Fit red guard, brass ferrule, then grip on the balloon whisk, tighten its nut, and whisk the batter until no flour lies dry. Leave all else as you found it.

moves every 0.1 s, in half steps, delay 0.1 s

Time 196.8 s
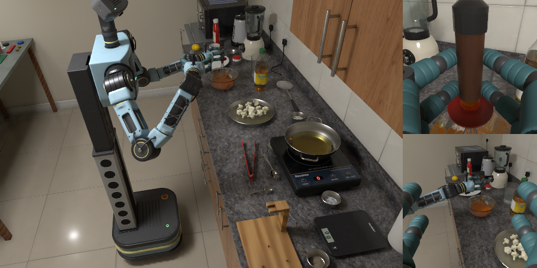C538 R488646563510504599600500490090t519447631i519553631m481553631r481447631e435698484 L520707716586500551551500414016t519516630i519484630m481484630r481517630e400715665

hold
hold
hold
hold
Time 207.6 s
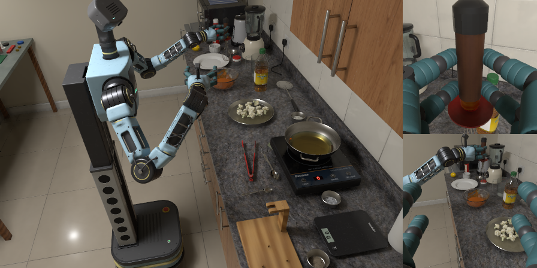C538 R493646535510504599600500490090t519447631i519553631m481553631r481447631e439698456 L525662687586500551551500414016t519516630i519484630m481484630r481517630e411700660

B500497500
B500497500
hold
hold
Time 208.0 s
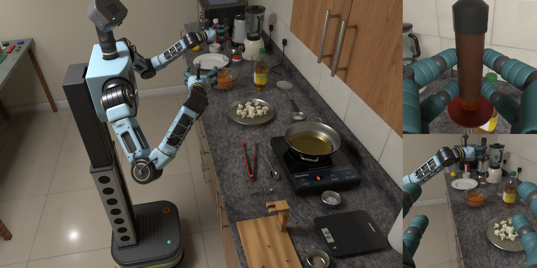C538 R493646534510504599600500490090t519447631i519553631m481553631r481447631e440698454 L525662686586500551551500414016t519516630i519484630m481484630r481517630e411700659

B500499500
hold
hold
B500499500
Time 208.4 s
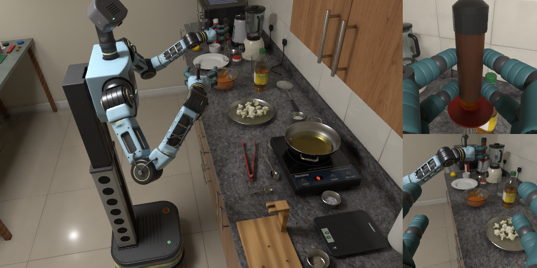C538 R493646533510504599600500490090t519447631i519553631m481553631r481447631e440698454 L525662686586500551551500414016t519516630i519484630m481484630r481517630e411700658

B500497500
B500496500
B500495500
B500493500
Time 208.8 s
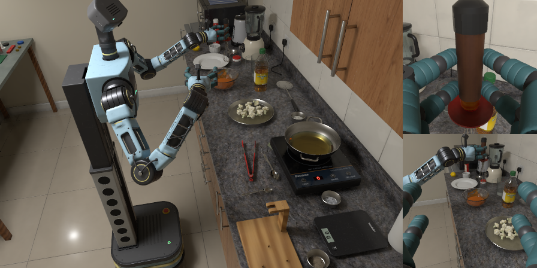C538 R493646532510504599600500490090t519447631i519553631m481553631r481447631e440698453 L525662685586500551551500414016t519516630i519484630m481484630r481517630e412700657

B500491500
B500491500
B500491500
B500490500
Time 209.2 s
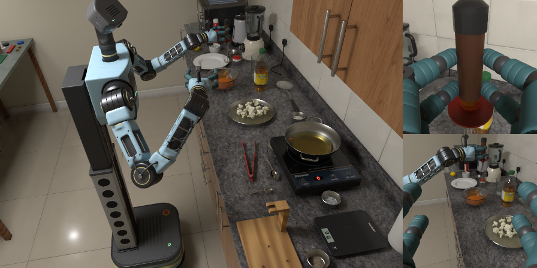C538 R494646528510504599600500490090t519447631i519553631m481553631r481447631e440698450 L526662681586500551551500414016t519516630i519484630m481484630r481517630e412700654

B500489500
B500489500
B500490500
B500490500
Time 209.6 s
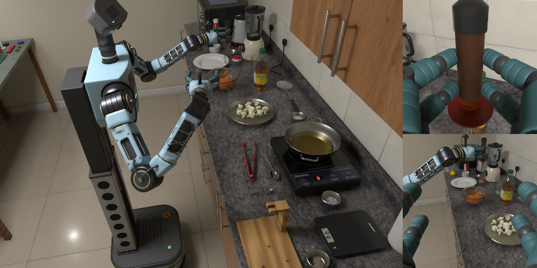C538 R494646524510504599600500490090t519447631i519553631m481553631r481447631e441698445 L527662677586500551551500414016t519516630i519484630m481484630r481517630e413700650

B500490500
B500491500
B500493500
B500494500
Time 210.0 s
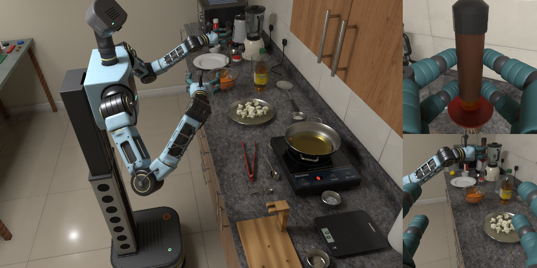C538 R495646520510504599600500490090t519447631i519553631m481553631r481447631e442698441 L527662673586500551551500414016t519516630i519484630m481484630r481517630e413700646

B500495500
B500496500
hold
hold
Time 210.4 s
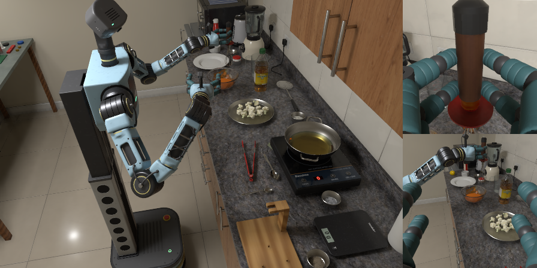C538 R495646518510504599600500490090t519447631i519553631m481553631r481447631e442698439 L528662671586500551551500414016t519516630i519484630m481484630r481517630e414700643

B500499500
hold
hold
B500499500
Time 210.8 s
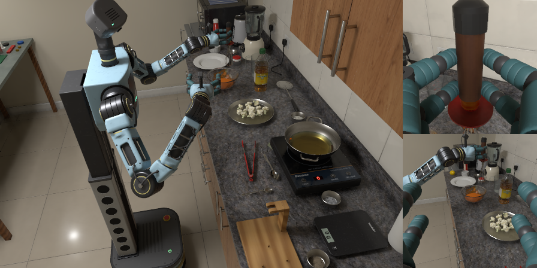C538 R495646518510504599600500490090t519447631i519553631m481553631r481447631e442698439 L528662671586500551551500414016t519516630i519484630m481484630r481517630e414700643

B500498500
B500497500
B500497500
B500496500
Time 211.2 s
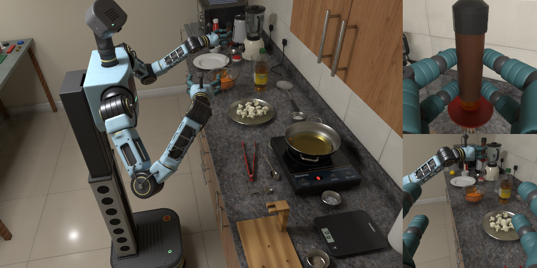C538 R495646517510504599600500490090t519447631i519553631m481553631r481447631e442698438 L528662670586500551551500414016t519516630i519484630m481484630r481517630e414700642

B500496500
B500496500
B500496500
B500496500
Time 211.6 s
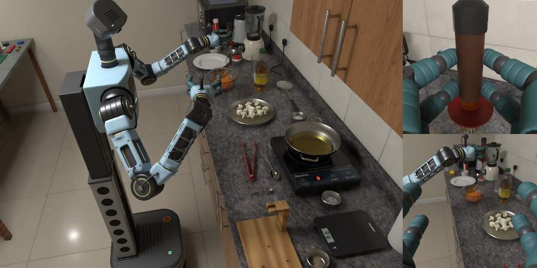C538 R496646515510504599600500490090t519447631i519553631m481553631r481447631e443698436 L528662668586500551551500414016t519516630i519484630m481484630r481517630e414700641

B500496500
B500495500
B500494500
B500494500
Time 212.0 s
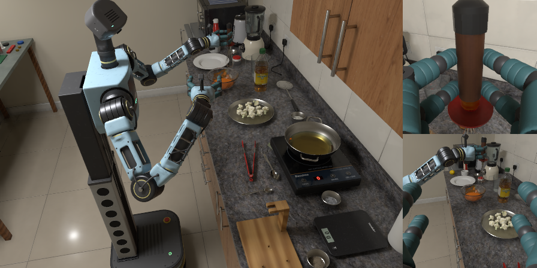C538 R496646514510504599600500490090t519447631i519553631m481553631r481447631e443698435 L528662666586500551551500414016t519516630i519484630m481484630r481517630e415700639

B500495499
B500495499
B500495500
B500494501
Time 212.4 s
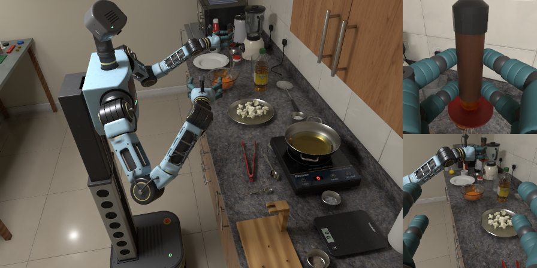C538 R496646511510504599600500490090t519447631i519553631m481553631r481447631e443698432 L529662664586500551551500414016t519516630i519484630m481484630r481517630e415700637

B500494500
B500494500
B500495500
B500495500
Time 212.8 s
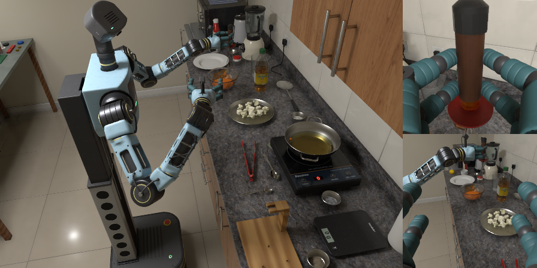C538 R497646509510504599600500490090t519447631i519553631m481553631r481447631e444698430 L529662661586500551551500414016t519516630i519484630m481484630r481517630e415700634

Lt500478490m501536477 B500495500
B500495500
B500495500
B500496500
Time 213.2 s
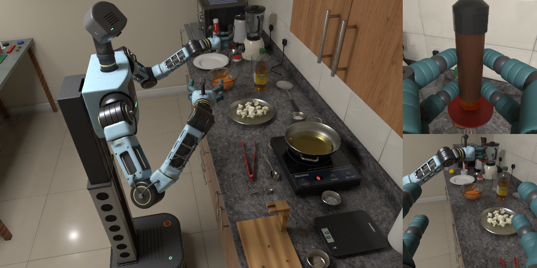C538 R497646507510504599600500490090t519447631i519553631m481553631r481447631e444698428 L530662659586500551551500414016t519516630i519484630m481484630r481517630e416700632

B500496500
B500496500
B500496500
B500497500
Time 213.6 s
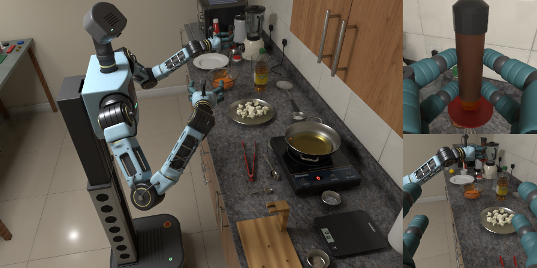C538 R497646505510504599600500490090t519447631i519553631m481553631r481447631e444698426 L530662658586500551551500414016t519516630i519484630m481484630r481517630e416700630

B500497500
hold
B500498500
hold
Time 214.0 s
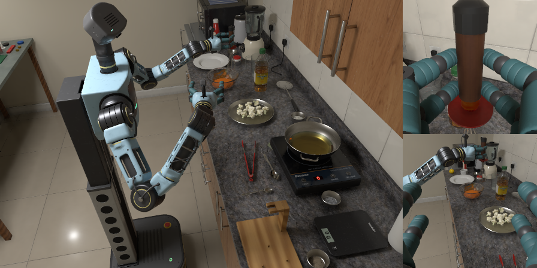C538 R498646504510504599600500490090t519447631i519553631m481553631r481447631e444698425 L530662656586500551551500414016t519516630i519484630m481484630r481517630e416700629

B500499500
hold
hold
B500499500
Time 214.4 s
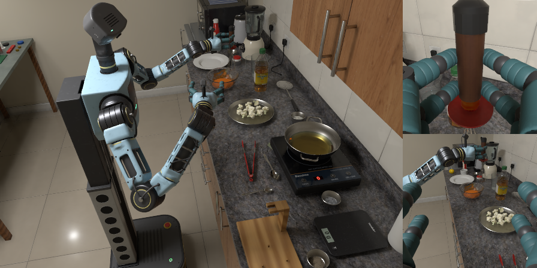C538 R498646504510504599600500490090t519447631i519553631m481553631r481447631e444698424 L530662656586500551551500414016t519516630i519484630m481484630r481517630e416700629

hold
hold
B500499500
B500498500
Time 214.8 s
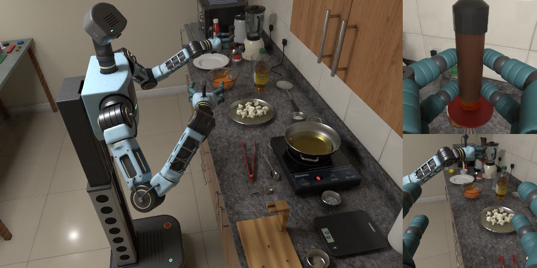C538 R498646503510504599600500490090t519447631i519553631m481553631r481447631e444698424 L530662656586500551551500414016t519516630i519484630m481484630r481517630e416700628

B500497500
B500497500
B500497500
B500496500
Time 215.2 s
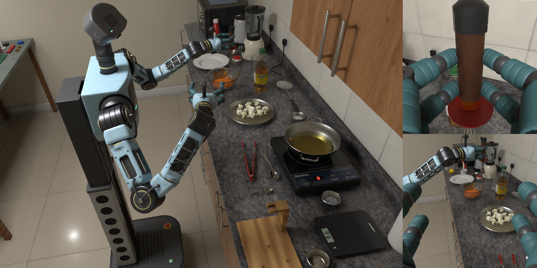C538 R498646502510504599600500490090t519447631i519553631m481553631r481447631e445698423 L530662655586500551551500414016t519516630i519484630m481484630r481517630e416700627

B500496500
B500496500
B500496500
B500495500
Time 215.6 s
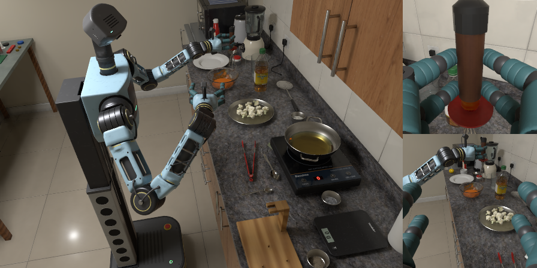C538 R498646500510504599600500490090t519447631i519553631m481553631r481447631e445698421 L531662653586500551551500414016t519516630i519484630m481484630r481517630e417700626

B500495500
B500495500
B500495500
B500494500
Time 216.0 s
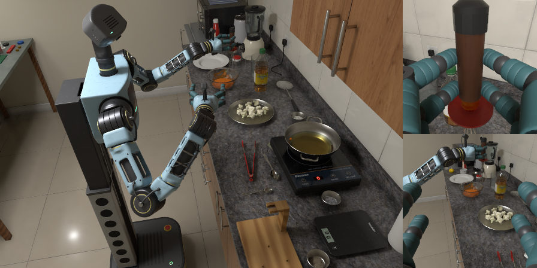C538 R498646498510504599600500490090t519447631i519553631m481553631r481447631e445698419 L531662651586500551551500414016t519516630i519484630m481484630r481517630e417700624

B500494500
B500495500
B500495500
B500494500
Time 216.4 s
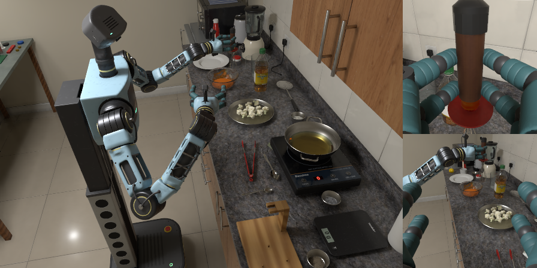C538 R499646496510504599600500490090t519447631i519553631m481553631r481447631e446698417 L531662649586500551551500414016t519516630i519484630m481484630r481517630e417700621

B500494500
B500495500
B500495500
B500495500
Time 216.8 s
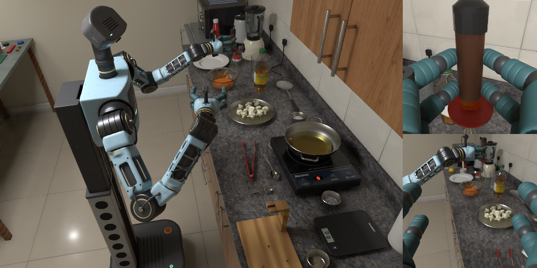C538 R499646494510504599600500490090t519447631i519553631m481553631r481447631e446698415 L532662646586500551551500414016t519516630i519484630m481484630r481517630e418700619

B500495500
B500495500
B500495500
B500496500
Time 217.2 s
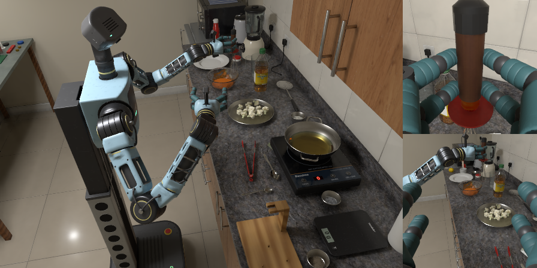C538 R500646492510504599600500490090t519447631i519553631m481553631r481447631e446698413 L532662644586500551551500414016t519516630i519484630m481484630r481517630e418700617

B500496499
B500496500
B500497500
B500497500
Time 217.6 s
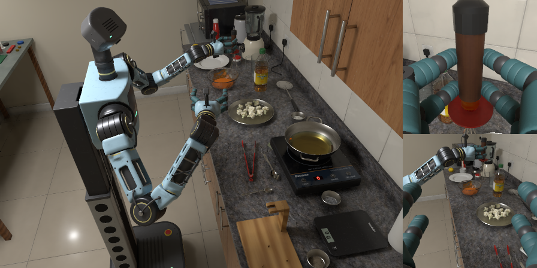C538 R500646490510504599600500490090t519447631i519553631m481553631r481447631e447698411 L532662643586500551551500414016t519516630i519484630m481484630r481517630e419700615

hold
B500498500
hold
B500498500
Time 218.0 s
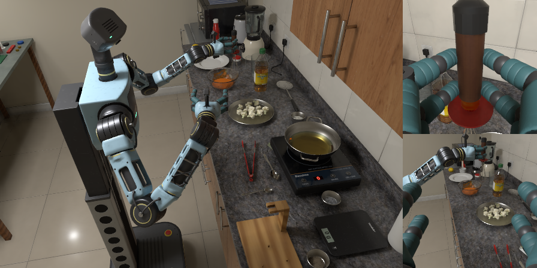C538 R500646489510504599600500490090t519447631i519553631m481553631r481447631e447698410 L533662642586500551551500414016t519516630i519484630m481484630r481517630e419700614

hold
hold
hold
hold
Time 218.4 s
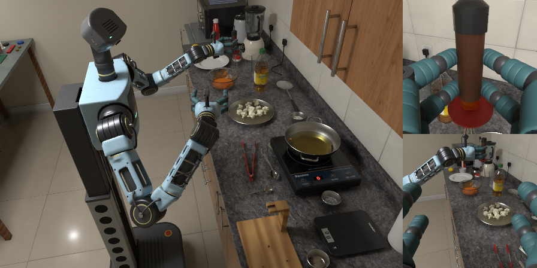C538 R500646488510504599600500490090t519447631i519553631m481553631r481447631e447698409 L533662641586500551551500414016t519516630i519484630m481484630r481517630e419700614

B500499500
hold
B500498500
B500498500
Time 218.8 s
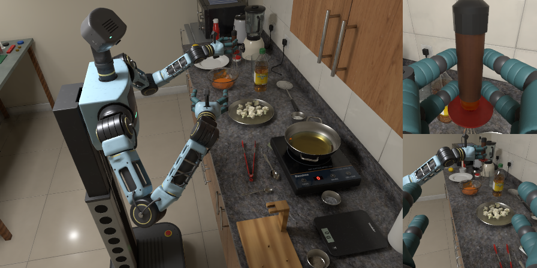C538 R500646488510504599600500490090t519447631i519553631m481553631r481447631e447698409 L533662641586500551551500414016t519516630i519484630m481484630r481517630e419700614

B500497500
B500497500
B500496500
B500496500
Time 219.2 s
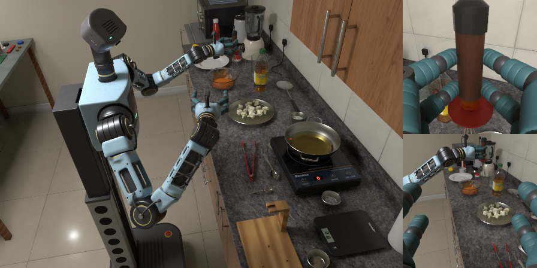C538 R500646487510504599600500490090t519447631i519553631m481553631r481447631e447698408 L533662640586500551551500414016t519516630i519484630m481484630r481517630e419700612

B500496500
B500496500
B500496500
B500495500
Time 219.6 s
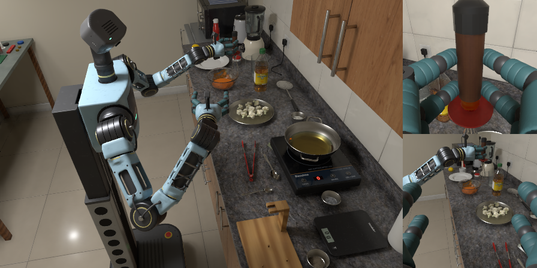C538 R501646485510504599600500490090t519447631i519553631m481553631r481447631e447698406 L533662638586500551551500414016t519516630i519484630m481484630r481517630e419700611

B500495500
B500495500
B500495500
B500494500
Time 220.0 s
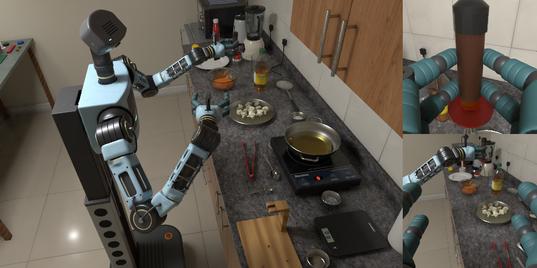C538 R501646483510504599600500490090t519447631i519553631m481553631r481447631e448698404 L534662636586500551551500414016t519516630i519484630m481484630r481517630e420700609

B500494500
B500495500
B500495500
B500494500
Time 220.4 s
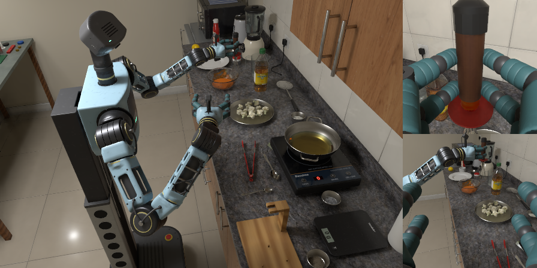C538 R501646481510504599600500490090t519447631i519553631m481553631r481447631e448698402 L534662633586500551551500414016t519516630i519484630m481484630r481517630e420700606

B500494500
B500495500
B500495500
B500495500
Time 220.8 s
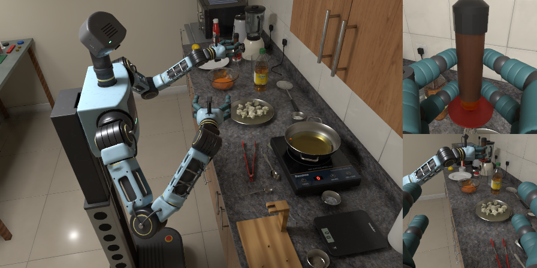C538 R502646479510504599600500490090t519447631i519553631m481553631r481447631e448698400 L534662631586500551551500414016t519516630i519484630m481484630r481517630e420700604

B500495500
B500495500
B500495500
B500496500
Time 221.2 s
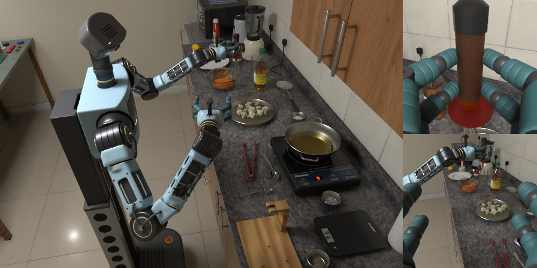C538 R502646477510504599600500490090t519447631i519553631m481553631r481447631e449698398 L535662629586500551551500414016t519516630i519484630m481484630r481517630e421700602

B500496500
B500496500
B500497500
B500497500
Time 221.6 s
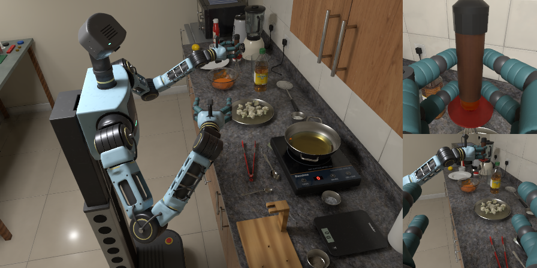C538 R502646475510504599600500490090t519447631i519553631m481553631r481447631e449698396 L535662628586500551551500414016t519516630i519484630m481484630r481517630e421700600

hold
B500498500
B500498500
hold
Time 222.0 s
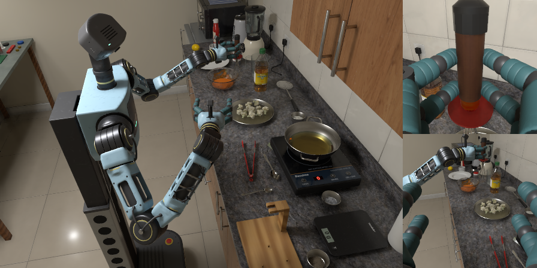C538 R502646474510504599600500490090t519447631i519553631m481553631r481447631e449698395 L535662627586500551551500414016t519516630i519484630m481484630r481517630e421700599

hold
hold
hold
B500499500
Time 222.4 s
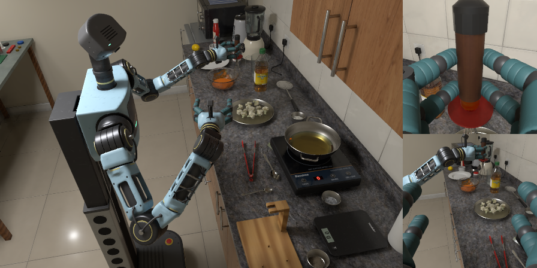C538 R502646474510504599600500490090t519447631i519553631m481553631r481447631e449698394 L535662626586500551551500414016t519516630i519484630m481484630r481517630e421700599

hold
B500498500
hold
B500498500
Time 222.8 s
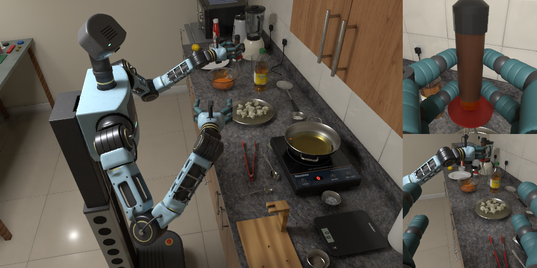C538 R503646473510504599600500490090t519447631i519553631m481553631r481447631e449698394 L535662626586500551551500414016t519516630i519484630m481484630r481517630e421700598

B500498500
B500497500
B500496500
B500496500
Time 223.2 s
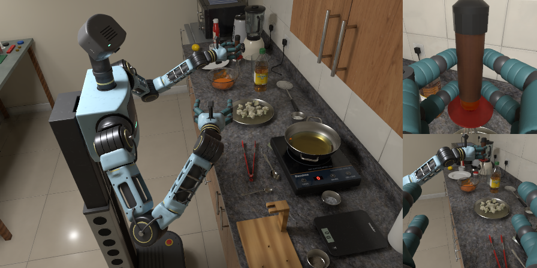C538 R503646472510504599600500490090t519447631i519553631m481553631r481447631e449698393 L535662625586500551551500414016t519516630i519484630m481484630r481517630e421700598

B500496500
B500496500
B500495500
B500495500
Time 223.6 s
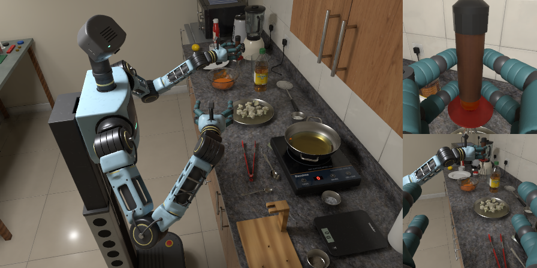C538 R503646470510504599600500490090t519447631i519553631m481553631r481447631e450698391 L536662623586500551551500414016t519516630i519484630m481484630r481517630e422700596

B500495500
B500495500
B500495500
B500495500
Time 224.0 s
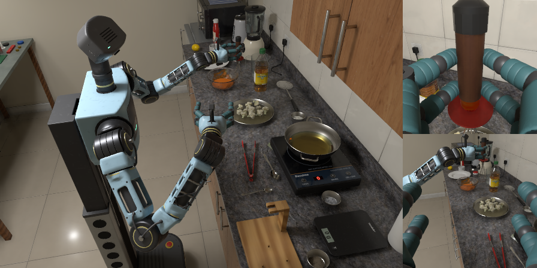C538 R503646468510504599600500490090t519447631i519553631m481553631r481447631e450698389 L536662621586500551551500414016t519516630i519484630m481484630r481517630e422700594

B500495500
B500494500
B500494500
B500494500
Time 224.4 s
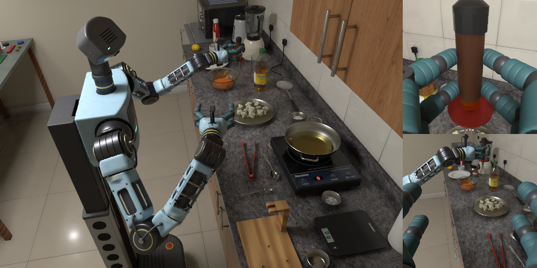C538 R504646466510504599600500490090t519447631i519553631m481553631r481447631e450698387 L536662619586500551551500414016t519516630i519484630m481484630r481517630e422700591

B500495500
B500495500
B500495500
B500495500
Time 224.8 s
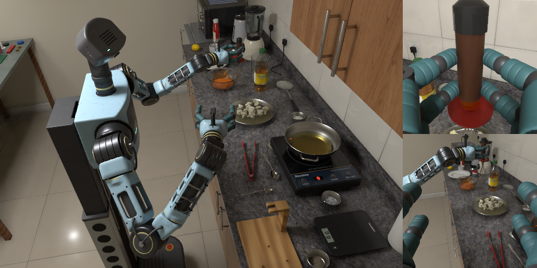C538 R504646464510504599600500490090t519447631i519553631m481553631r481447631e451698385 L537662616586500551551500414016t519516630i519484630m481484630r481517630e423700589

B500495500
B500495500
B500495500
B500496500
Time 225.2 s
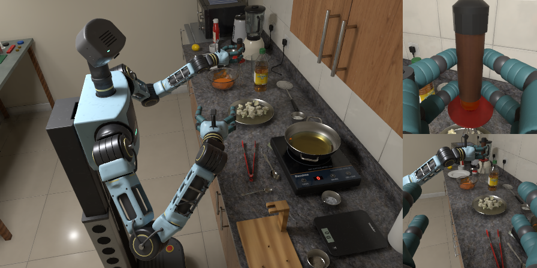C538 R504646462510504599600500490090t519447631i519553631m481553631r481447631e451698383 L537662614586500551551500414016t519516630i519484630m481484630r481517630e423700587

B500496500
B500497500
B500497500
Li501535478m501536477r501463476 B500497500
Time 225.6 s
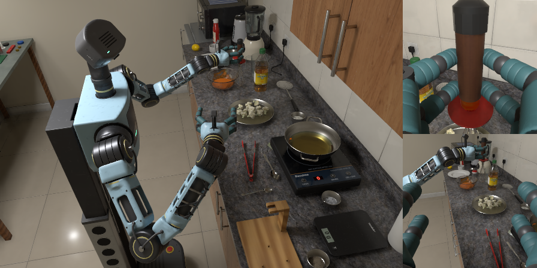C538 R505646460510504599600500490090t519447631i519553631m481553631r481447631e451698381 L537662613586500551551500414016t519516630i519484630m481484630r481517630e423700585

hold
B500498500
hold
hold
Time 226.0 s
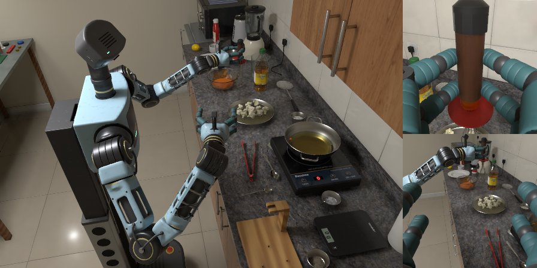C538 R505646459510504599600500490090t519447631i519553631m481553631r481447631e451698380 L538662612586500551551500414016t519516630i519484630m481484630r481517630e423700584

B500499500
hold
hold
hold
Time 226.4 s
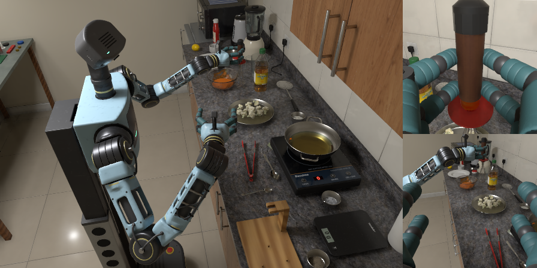C538 R505646459510504599600500490090t519447631i519553631m481553631r481447631e452698380 L538662612586500551551500414016t519516630i519484630m481484630r481517630e424700584

B500499500
Li501535478m501536477r501463476
Li501535478m501536477r501463476 B500498500
Li501535478m501536477r501463476 B500497500
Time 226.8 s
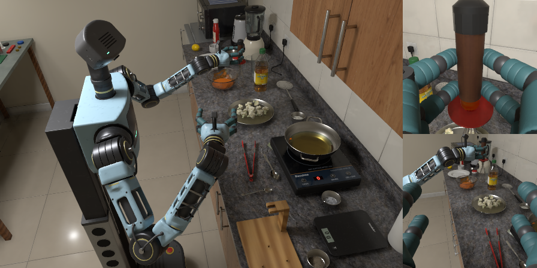C538 R505646459510504599600500490090t519447631i519553631m481553631r481447631e452698379 L538662611586500551551500414016t519516630i519484630m481484630r481517630e424700584

Li501535478m501536477r501463476 B500497500
Li501535478m501536477r501463476 B500497500
Li501535478m501536477r501463476 B500497500
Li501535478m501536477r501463476 B500496500
